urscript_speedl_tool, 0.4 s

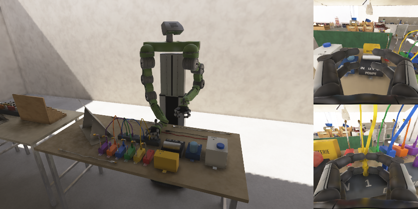R -84 752 1193, -49 1 -87, -87 1 49, 0, tips 19 -8 129, 18 7 130, -18 11 130, -18 -13 130. L 176 611 1254, -24 7 -97, -97 1 24, 26, tips 18 21 131, 18 -21 131, -18 -21 131, -18 21 131. Base. Camera 827, -1 38 93, 100 3 0

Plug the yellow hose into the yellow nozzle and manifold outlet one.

speedl(in_tool([-0.006, 0.002, -0.001, 0.00, 0.00, 0.00]), a=5) # right
rq_move(255) # right
set_thumb([0.000, 0.000, 0.000]) # right
set_index([0.000, 0.000, 0.000]) # right
set_middle([0.000, 0.000, 0.000]) # right
set_ring([0.000, 0.000, 0.000]) # right
speedl(in_tool([0.000, 0.000, -0.001, 0.00, 0.00, 0.00]), a=5) # left
rq_move(202) # left
set_thumb([0.000, 0.000, 0.000]) # left
set_index([0.000, 0.000, 0.000]) # left
set_middle([0.000, 0.000, 0.000]) # left
set_ring([0.000, 0.000, 0.000]) # left
set_base([0.000, 0.000, 0.000])
